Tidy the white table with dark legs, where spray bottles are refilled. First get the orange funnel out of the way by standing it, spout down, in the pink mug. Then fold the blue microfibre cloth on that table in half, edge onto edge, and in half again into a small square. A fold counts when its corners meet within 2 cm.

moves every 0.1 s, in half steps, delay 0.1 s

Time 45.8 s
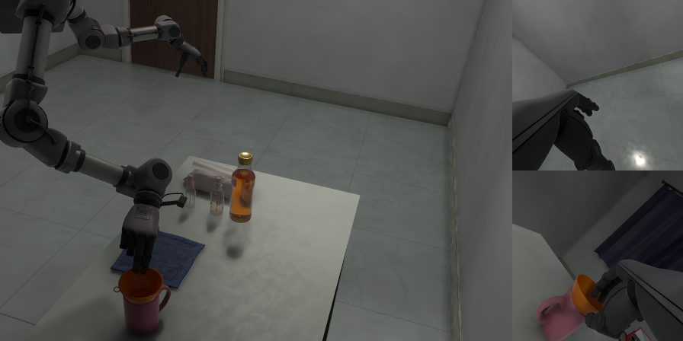C531 R452708479487590457509458410032t515522624i522568625m505568625r488542562l473538556e381641512 L452701774500600500408500462096t515512623i526395624m505394625r484394622l460398603e366651715

Rt500497500r500498504l500500503
Rt500501500
Rt500502500
hold
R500498500
R500496500
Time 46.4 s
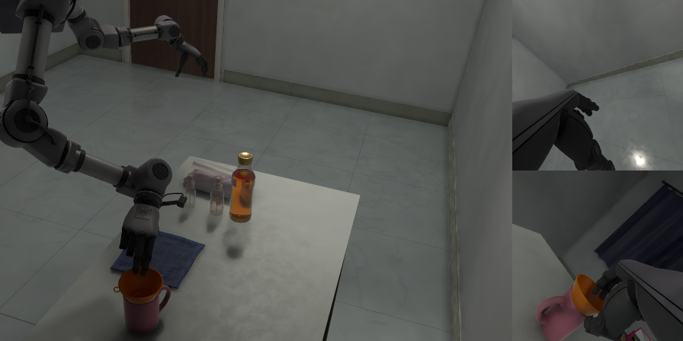C531 R452708479487590457509458410037t515520624i523572626m505572625r489540566l473538559e381641512 L452701774500600500408500462096t515512623i526395624m505394625r484394622l460398603e366651715

R500492500
R499478506
R498466514500498500500
R494458526501494502500
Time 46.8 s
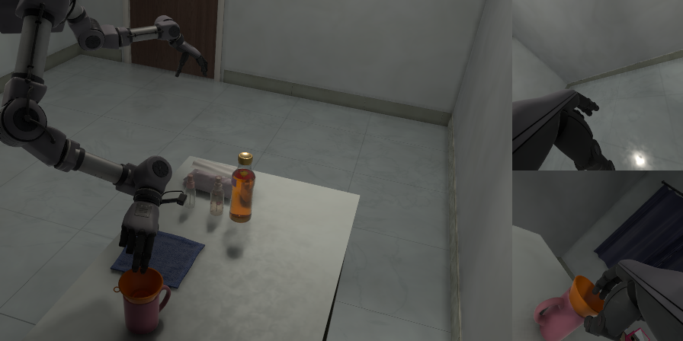C531 R451704480488590457509458410037t515521624i523572626m505572625r489540566l473538559e381638509 L452701774500600500408500462096t515512623i526395624m505394625r484394622l460398603e366651715

R491458539504488502500
R487484547510478503500
R484516549512468503500
R484532549512466503500
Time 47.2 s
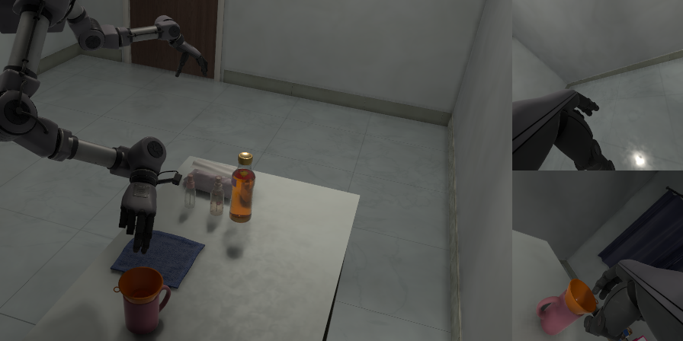C531 R449699489492591460522463410037t515521624i523572626m505572625r489540566l473538559e375634506 L452701774500600500408500462096t515512623i526395624m505394625r484394622l460398603e366651715

R485534551512464503500
R485534551514464502500
R484534549515464504500
R484534549515464504500
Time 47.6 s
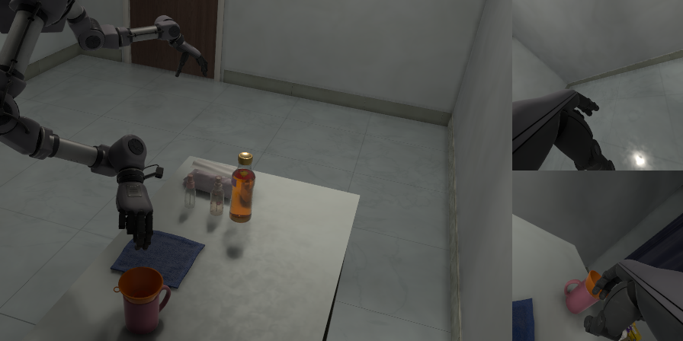C531 R446707500499595468546472416037t515521624i523572626m505572625r489540566l473538559e364635510 L452701774500600500408500462096t515512623i526395624m505394625r484394622l460398603e366651715

R486532549515464504500
R486532549514464502500
R485534548514464502500
R484534549515464504500
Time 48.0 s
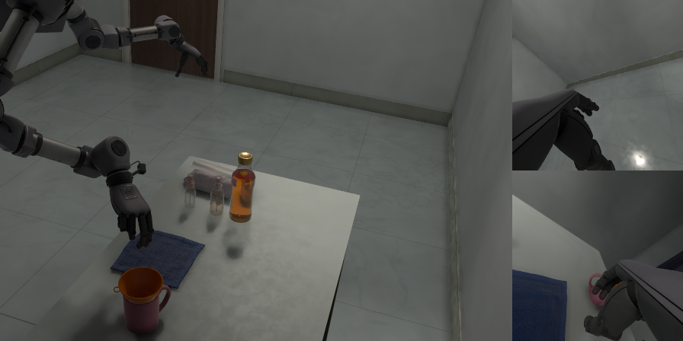C531 R443714512504597478569481430037t515521624i523572626m505572625r489540566l473538559e355634513 L452701774500600500408500462096t515512623i526395624m505394625r484394622l460398603e366651715

R485534548515466504500
R487534547514466502500
R485532548512464503500
R486532545514466505500
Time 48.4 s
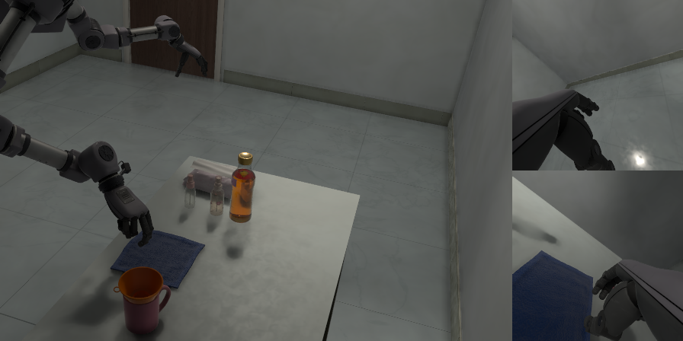C531 R440721523505599489585490449037t515521624i523572626m505572625r489540566l473538559e350634516 L452701774500600500408500462096t515512623i526395624m505394625r484394622l460398603e366651715

R489530543515468504500
R492522533511476502500
R494516522507484503500
R497508512504490502500
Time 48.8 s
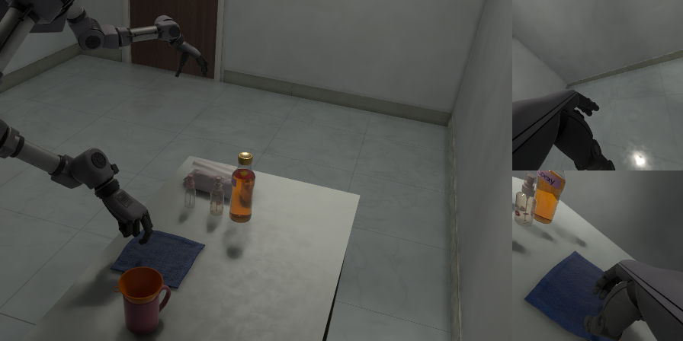C531 R438727531504600498594495467037t515521624i523572626m505572625r489540566l473538559e348635518 L452701774500600500408500462096t515512623i526395624m505394625r484394622l460398603e366651715

hold
hold
hold
R502520499499502498500
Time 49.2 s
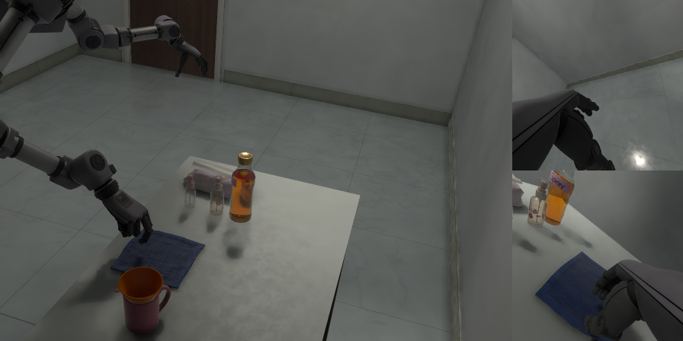C531 R437728532504600499595496470037t515521624i523572626m505572625r489540566l473538559e348635518 L452701774500600500408500462096t515512623i526395624m505394625r484394622l460398603e366651715

R503540498
R501540502
R501530502
R500522500
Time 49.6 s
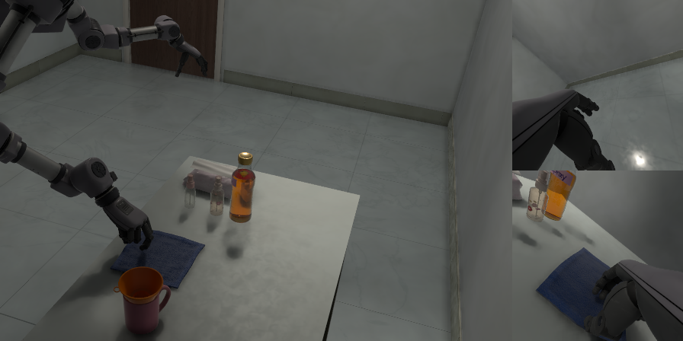C531 R438735532504600498595495469037t515521624i523572626m505572625r489540566l473538559e350640523 L452701774500600500408500462096t515512623i526395624m505394625r484394622l460398603e366651715

R500518500
hold
R499504498t500501501
Rt500500501i500499500
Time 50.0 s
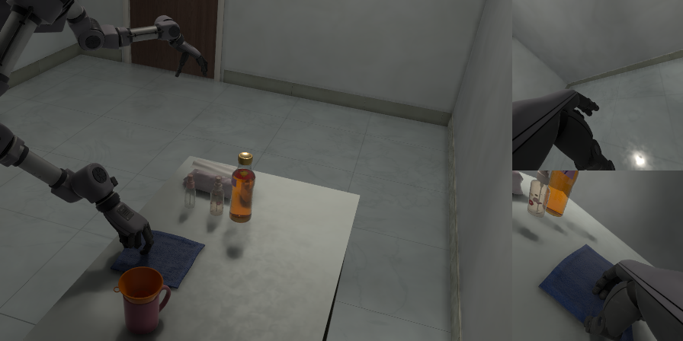C531 R438737532504600499595496469037t515521624i523572625m505572625r489540566l473538559e350641524 L452701774500600500408500462096t515512623i526395624m505394625r484394622l460398603e366651715

Rt500504500i500497500m500498500r500500499l500500499
Rt500511498i499493499m500495499r500500497l500500498
R503502498t501521495i499489497m500490497l500500497
R508500497t503530490i499484495m500485495r500500497
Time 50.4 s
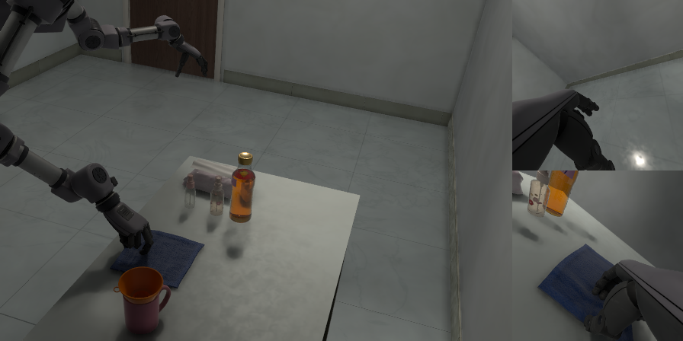C531 R438737532504600499595496469028t515526623i522568625m505569624r489540564l473538558e350641524 L452701774500600500408500462096t515512623i526395624m505394625r484394622l460398603e366651715

R510498497t503525491i499486496m500487496r500500497l500500498
R509498499i499490497m500490497l500500498
R506498498t502514494i499489497m500493498r500500497l500500498
R506500498t502516494i499488497m500492498r500501497l500500498
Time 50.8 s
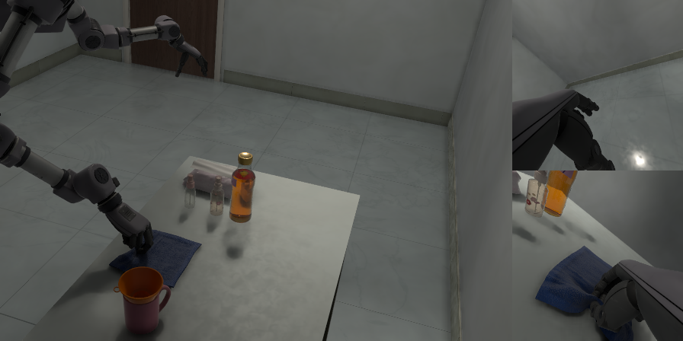C531 R440737532504600499595496469002t517543620i522560623m505558622r489540560l473538555e352641523 L452701774500600500408500462096t515512623i526395624m505394625r484394622l460398603e366651715

R508500497t502517493i499487496m500491497l500501498
R508500497t502518492i499486496m500490497r500501498l500501498
R506500498t502519491i499485495m500489496r500501498l500501498
R504500499t502520491i499484495m500489495
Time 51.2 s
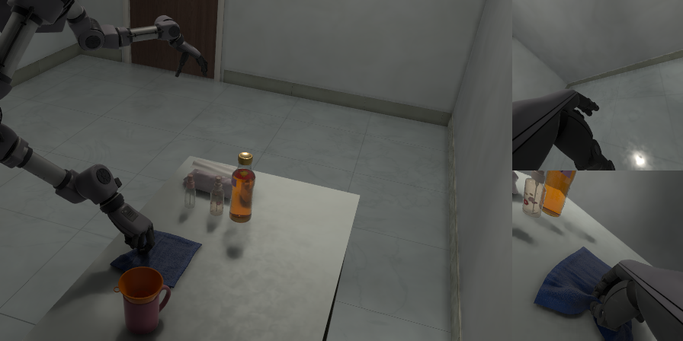C531 R441737531504600499595496469001t516542621i522559624m505557623r488541557l473539553e353642523 L452701774500600500408500462096t515512623i526395624m505394625r484394622l460398603e366651715

R506500498t502521490m500489495r500501499l500501499
Rt502522490i499484494m500488495r500502499
R503500498i499483493l500501499
Rt502523489m500488494
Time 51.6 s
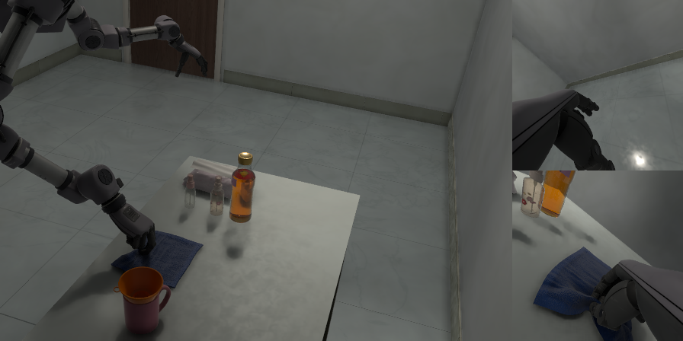C531 R442737531504600499595496469000t516542621i521558625m505556624r488543556l472539551e353642523 L452701774500600500408500462096t515512623i526395624m505394625r484394622l460398603e366651715

Rt503524489m500487494
hold
R501498502t502521490i499484494m500489494
R504488499501500502500t501516494i499487496m500491496
R508476497501500504500t501512496i499489497m500493497
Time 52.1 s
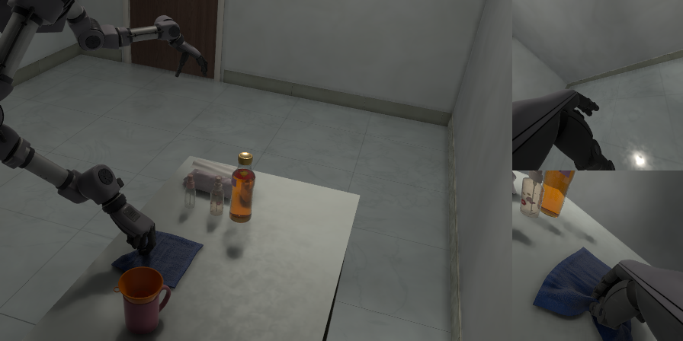C531 R442736531504600499595496469000t516541622i521558625m505555624r488543555l472540551e353642522 L452701774500600500408500462096t515512623i526395624m505394625r484394622l460398603e366651715

R513464493503500508500t500509497i499490497m500494497
R517456493504502512500t500508497i499491497m500494497
R527454490506502518500t500507498m500495498
R537456490508500524500t500506498i499492497m500496498
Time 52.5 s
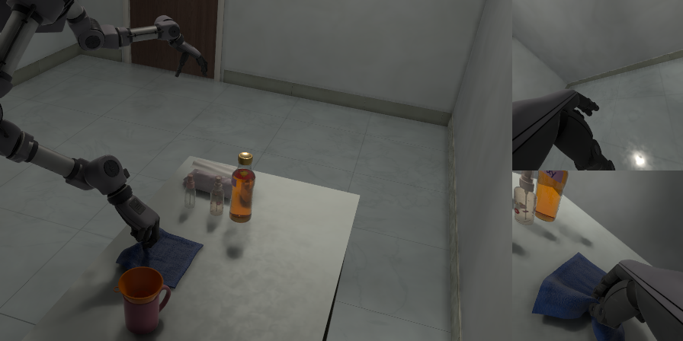C531 R446727529495600502595506468001t516540623i521557626m505555625r488543555l472540551e358636514 L451701774500600500408500462096t515512623i526395624m505394625r484394622l460398603e366651715

R543466488508500529500t500506499i499493498
R548478488511500532500t500505499
R554494486510500535500m500497499
R557508483509500533500
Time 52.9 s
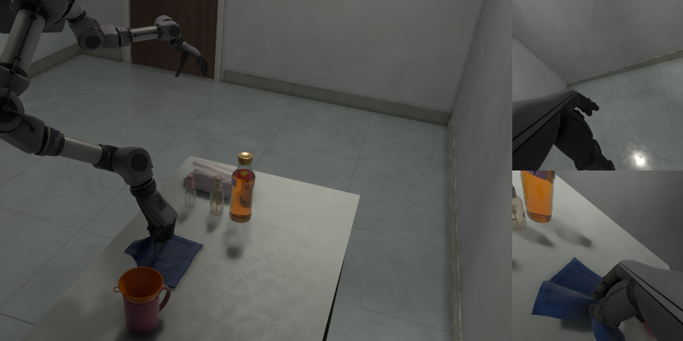C531 R456722526471595509591530470002t516539624i521556626m505555625r488543555l472540551e377632505 L452701774500600500408500462096t515512623i526395624m505394625r484394622l460398603e366651715

R551522488510500527500r500499501
R542534489508500521500l500500501
R530538493506500515500m500497499
R519534496503500510500
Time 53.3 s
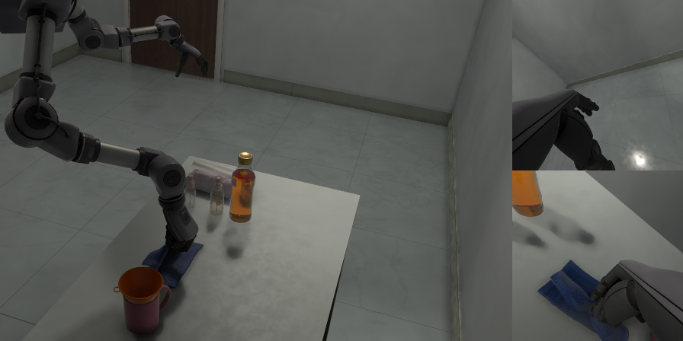C531 R465728524456588515584547473002t516539624i521556626m505555625r488542556l472540551e391641512 L452701774500600500408500462096t515512623i526395624m505394625r484394622l460398603e366651715

R510526497499500506500
R506518498500500503500
Rr500500501
R502502499
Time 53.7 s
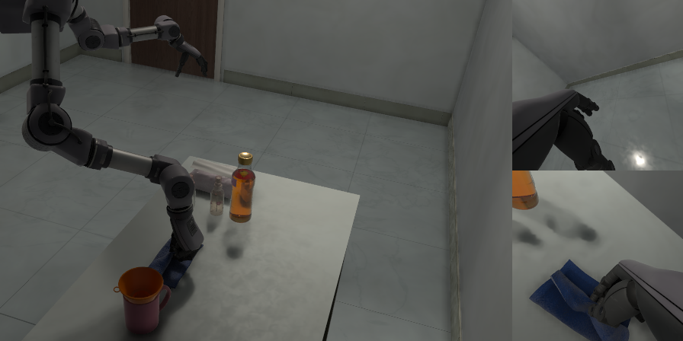C531 R466732524453587516582550473002t516539624i521556626m505555625r488542556l472540552e394644517 L452701774500600500408500462096t515512623i526395624m505394625r484394622l460398603e366651715

hold
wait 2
R502498499t500506498
R506494498t500500499i500500499m500503499r500499502l500499502
R508494497t499489500i501511500m500512500r500499505l500499504
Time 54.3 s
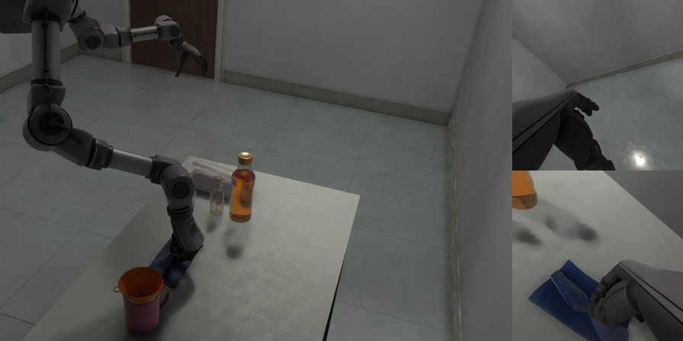C531 R467732524453587516582550473003t516538624i521556626m505555625r488542558l472540552e394644517 L452701774500600500408500462096t515512623i526395624m505394625r484394622l460398603e366651715

R508494497t499482500i502517500m500517500r500500506l500500506
R506494498t499482501m500516501r500499506l500499505
R504496499i501510500r500499504l500499504
R504496499t500496500m500504500
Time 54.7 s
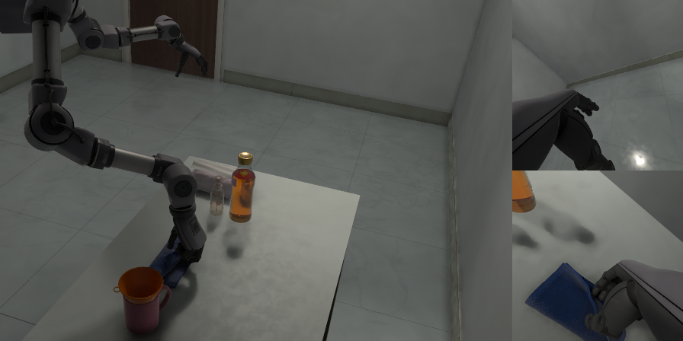C531 R468731523453587515582550473038t515520624i523573626m505573625r489541565l473538558e395644516 L452701774500600500408500462096t515512623i526395624m505394625r484394622l460398603e366651715

R506494498r500499501l500499501
R509486499499500498500
R510476497499498496500
R511468492500492493500
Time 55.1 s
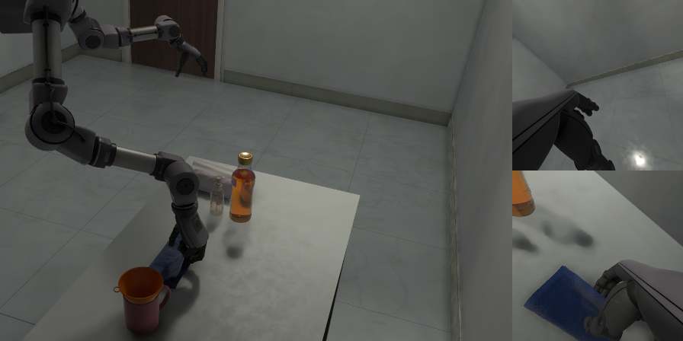C531 R470728523454588515583548473040t515520624i523575626m505574625r489540566l473537559e396642514 L452701774500600500408500462096t515512623i526395624m505394625r484394622l460398603e366651715

R513464488502484489500
R511472487503476488500
R503486488503470488500
R499492488506468488500
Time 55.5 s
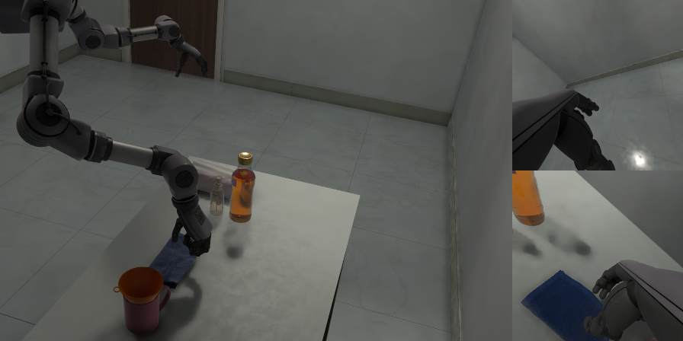C531 R472722520460591509591541489040t515520624i523575626m505574625r489540566l473537559e395635507 L452701774500600500407500462096t515512623i526395624m505394625r484394622l460398603e366651715

R499496488506466488500
R499498488506466488500
R496498488506468488500
R496498488506468488500
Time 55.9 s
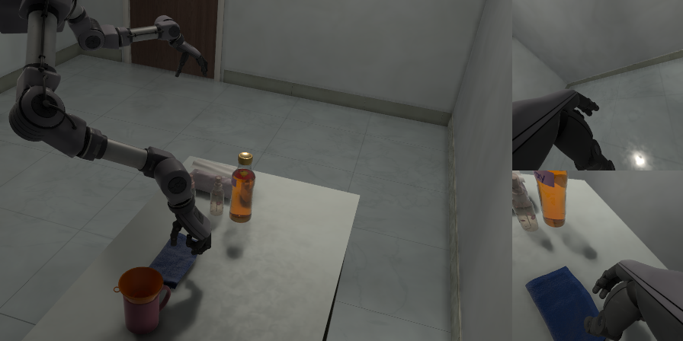C531 R472721517467594504594532515040t515520624i523575626m505574625r489540566l473537559e395628502 L452701774500600500408500462096t515512623i526395624m505394625r484394622l460398603e366651715

R496500488505466489500
R497500490505466489500
R497500490507466490500
R496500488507466490500
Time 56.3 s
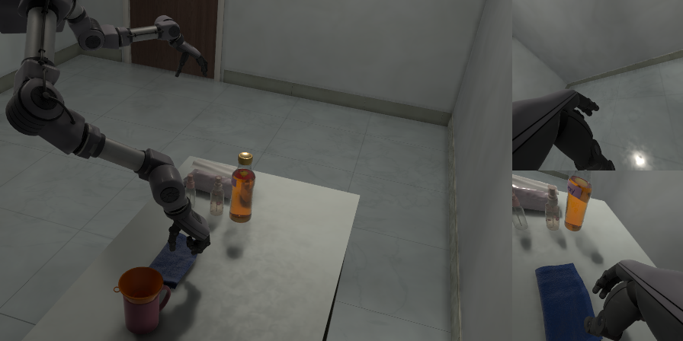C531 R472722515474597500589523540040t515520624i523575626m505574625r489540566l473537559e396623498 L452701774500600500408500462096t515512623i526395624m505394625r484394622l460398603e366651715

R495500486505466489500
R495500486505468489500
R496500488507468490500
R498500487506466491500
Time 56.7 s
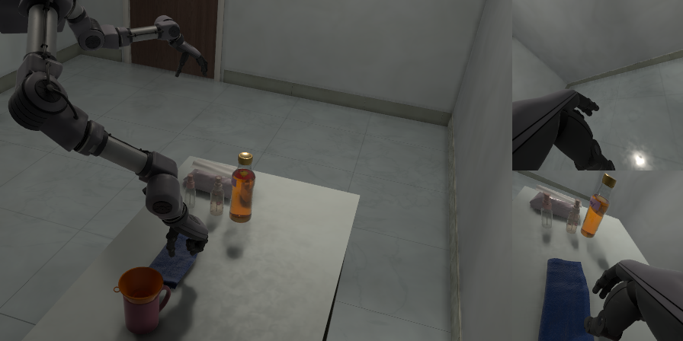C531 R471722511483599499577514562040t515520624i523575626m505574625r489540566l473537559e399619497 L452701774500600500408500462096t515512623i526395624m505394625r484394622l460398603e366651715

R498500487505466489500
R496500488506466488500
R496500488506466488500
R498500487505464489500
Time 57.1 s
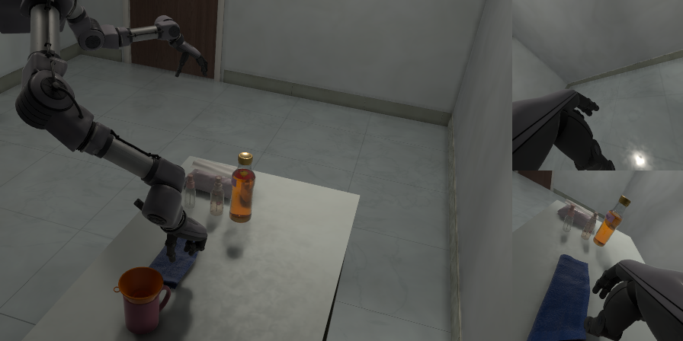C531 R471722509492600500560505580040t515520624i523575626m505574625r489540566l473537559e402619497 L452701774500600500408500462096t515512623i526395624m505394625r484394622l460398603e366651715

R498502487505466489500
R496502488506468491500
R495500489506470491500
R497500492504476492500
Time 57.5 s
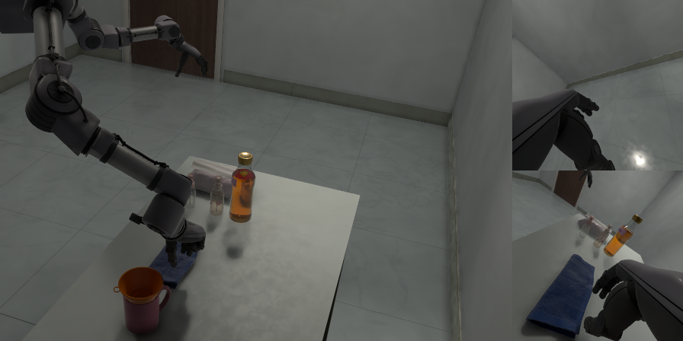C531 R470722506499600503539498592040t515520624i523575626m505574625r489540566l473537559e406622500 L452701774500600500408500462096t515512623i526395624m505394625r484394622l460398603e366651715

R499500496504484495500
R500500497502492499500
hold
hold
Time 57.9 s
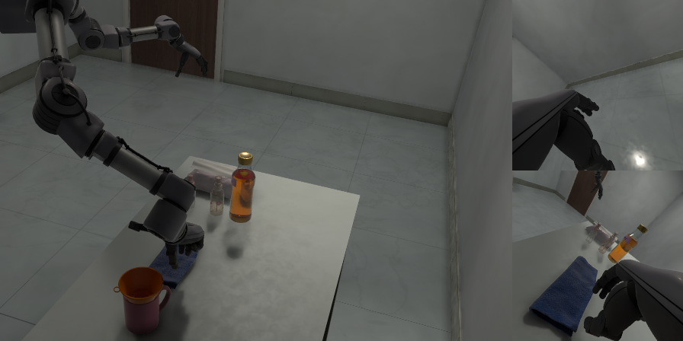C531 R470722506501600504532495595040t515520624i523575626m505574625r489540566l473537559e407624501 L452701774500600500408500462096t515512623i526395624m505394625r484394622l460398603e366651715

hold
R490512503t500502500i500497500m500498500
R477524506t500503500i500498500m500499500
R467536512t501509499i500495499m500496499r500500499l500500499
R462540513499498498500t501500500i500499500m500499500r500500501l500500501
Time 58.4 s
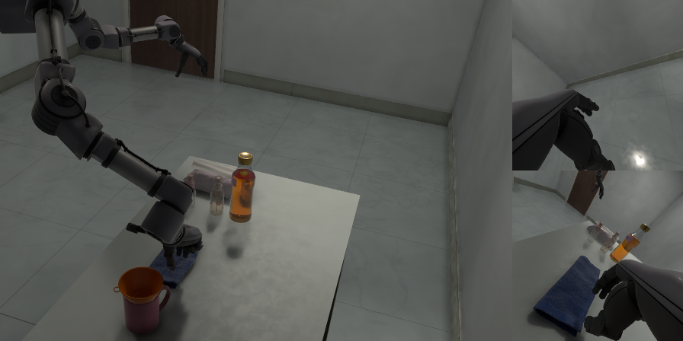C531 R467725506501600504532495595036t515522624i523572626m505573625r489540566l473537559e405626502 L452701774500600500408500462096t515512623i526395624m505394625r484394622l460398603e366651715

R468542511t500499500m500499500r500500501l500500501
R479538508r500500501l500500501
R488530504
R496522501
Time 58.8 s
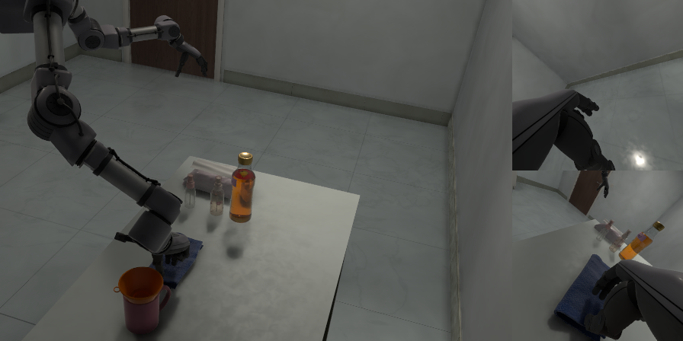C531 R461734509502600504531496595035t515522624i523572626m505572625r489540566l473537560e403631506 L452701774500600500408500462096t515512623i526395624m505394625r484394622l460398603e366651715

R500516500
R500510500
R500506500
hold
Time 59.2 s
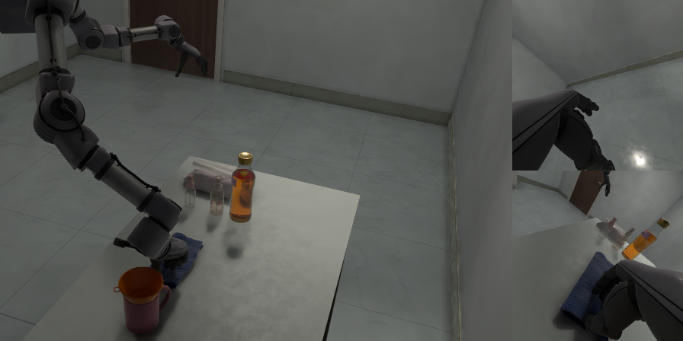C531 R461737508502600504531496595034t515523624i523572626m505572625r489540566l473537560e404633508 L452701774500600500408500462096t515512623i526395624m505394625r484394622l460398603e366651715

Rt499499501
hold
R500504503t499500501i500498500m500499501
R501502509t499503500i499494500m500496500
R502502513t499505500m500495500
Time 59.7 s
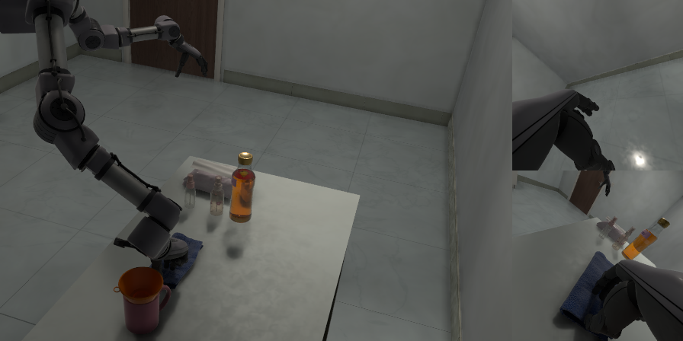C531 R461737509502600503531496595033t516523625i523571626m505571625r489540566l473537560e404633508 L452701773500600500408500462096t515512623i526395624m505394625r484394622l460398603e366651715

R503502515t500506500i499494500m500495500
R504502512t500505500i499494500m500496500
R503502510t500505500i499494500m500496501
R503502510t500505500i499494500m500496501
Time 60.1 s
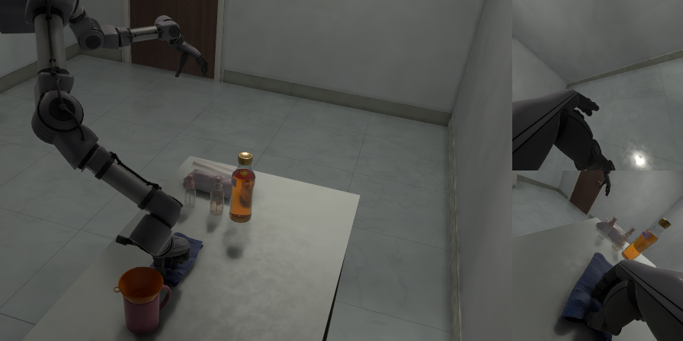C531 R462736511502600504531496595021t515528625i522563626m505564625r489540566l473537560e403633508 L452701773500600500408500462096t515512623i526395624m505394625r484394622l460398603e366651715

R501502509t500505499i499494499m500495500
R500502507t501506500i499494500m500495500
Rt501506500i499494500m500495500
R501502504i499494500m500495500
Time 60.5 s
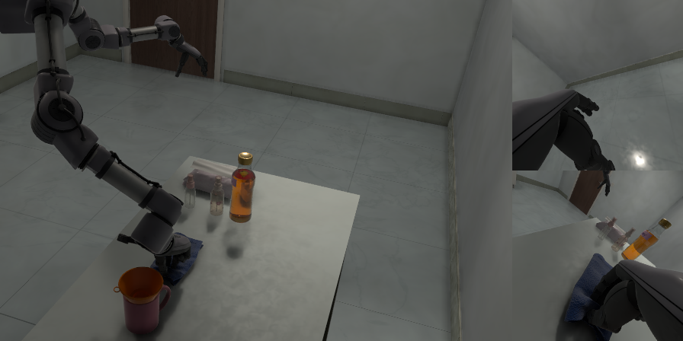C531 R462736512502600504531496595011t515532625i521557626m505558625r489540566l473537560e403634508 L452701774500600500408500462096t515512623i526395624m505394625r484394622l460398603e366651715

Rt500507500i499493499m500495500
Ri499492498m500494499
Rt500504499m500494499
Ri500496499m500493499
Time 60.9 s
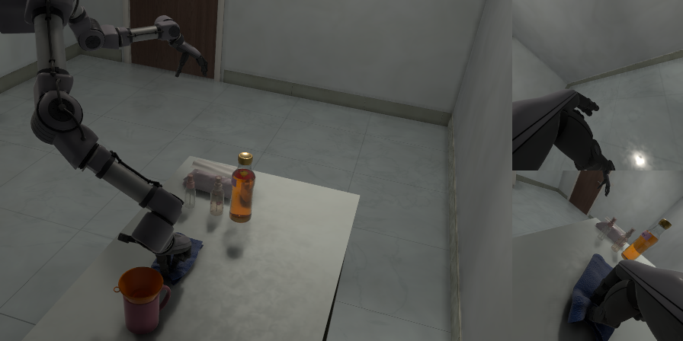C531 R462736513502600504531496595006t514533626i521553626m505554626r489540566l473537560e403634508 L452701774500600500408500462096t515512623i526395624m505394625r484394622l460398603e366651715

Rm500493499
Rt501509498i500496499m500498499
Rt502522493i499490496m500493495r500500498l500500498 L500500500
Rt504533487i499484493m500488492r500500497l500500497
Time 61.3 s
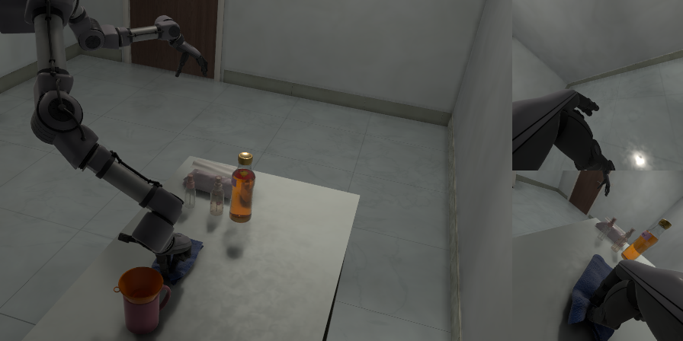C531 R462736513502600504531496595005t514533626i521552626m505552626r489540566l473537560e403634508 L452701774500600500408500462096t515512623i526395624m505394625r484394622l460398603e366651715

R498500501498500501500t505539482i498480491m500484490
R500488507495502504500r500500497l500500497
R504474512491502504500r500500497
R506458518486500505500l500500498
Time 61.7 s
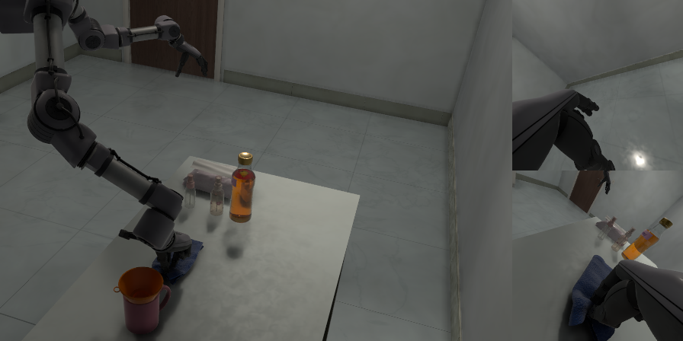C531 R463734514500600500532500595001t514536625i521551626m505552626r489540562l473537556e401631505 L452701774500600500408500462096t515512623i526395624m505394625r484394622l460398603e366651715

R508452524480500507500r500500497l500500498
R510458535473502510500l500500498
R511466542467502512500r500501497l500501498
R513476542464502511500l500501498
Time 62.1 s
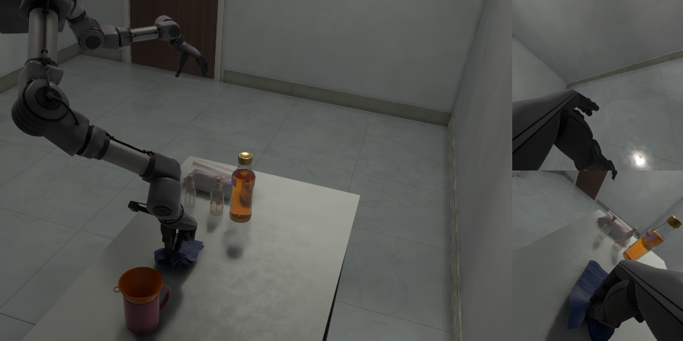C531 R464724520493598480531522592000t514536625i521551626m505551625r489540559l473538553e397626500 L452701774500600500408500462096t515512623i526395624m505394625r484394622l460398603e366651715

R514486539464502511500r500501498
R515496541464504511500r500501498l500501498
R517508544462504513500
R518526546462502513500r500501499l500501499
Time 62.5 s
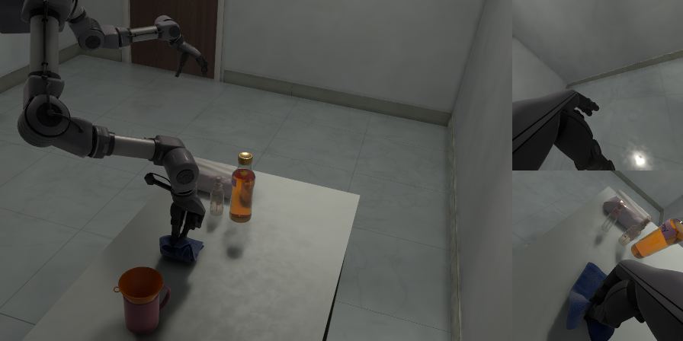C531 R467723528483587454530548582000t514535625i521550626m505551625r488542556l473539551e396642515 L452701773500600500408500462096t515512623i526395624m505394625r484394622l460398603e366651715

R516536543467502512500r500502499l500501500
R510540535475502510500l500501500
R506538523483500507500
R503530515490498503500
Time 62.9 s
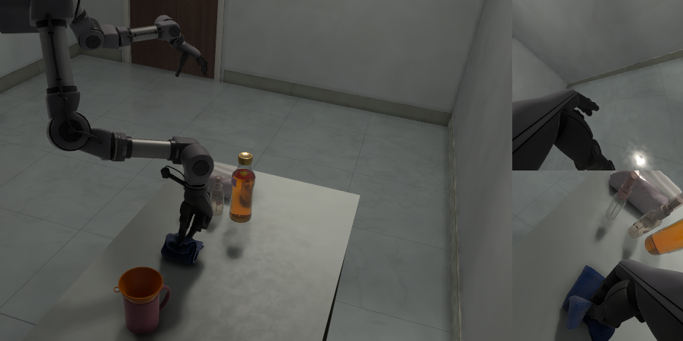C531 R470730535477576439528565571000t514535625i521550626m505550625r488543555l472540551e401656538 L452701774500600500408500462096t515512623i526395624m505394625r484394622l460398603e366651715

R501520509494498502500
R500510503
hold
hold
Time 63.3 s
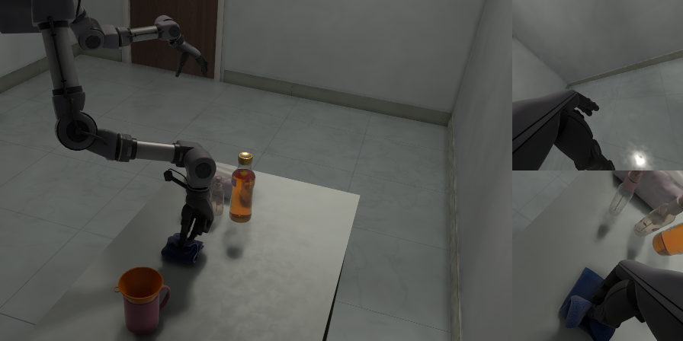C531 R470733536476574437526567569000t514535625i521550626m505550625r488543555l472540551e402657542 L452701774500600500408500462096t515512623i526395624m505394625r484394622l460398603e366651715

hold
hold
R503498508t505535484i499483492m500487492
R505494514t503521491i500495497m500498496r500498503l500499502
R505494514t502498498i501514500m500514500r500499506l500499504
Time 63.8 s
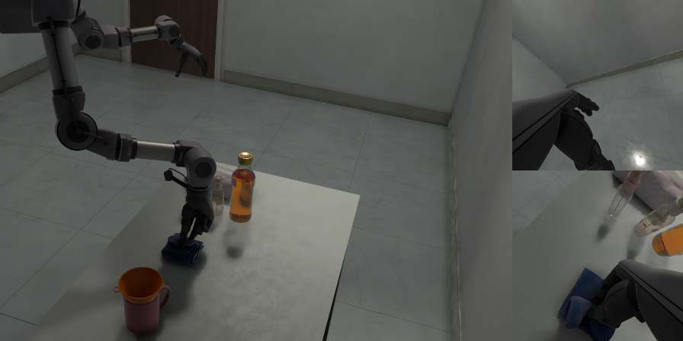C531 R471732538477574437526567569000t514536625i521551626m505551624r488543556l472540551e402658543 L452701774500600500408500462096t515512623i526395624m505394625r484394622l460398603e366651715

R503496508t501484499i502521500m500520500r500498507l501498508
R502496506t501480500i502519500m500520501r500499506l501498506
R502494506i501515500m500514501r500499505l500499504
R502496506t500494501i501506500m500506501r500499504
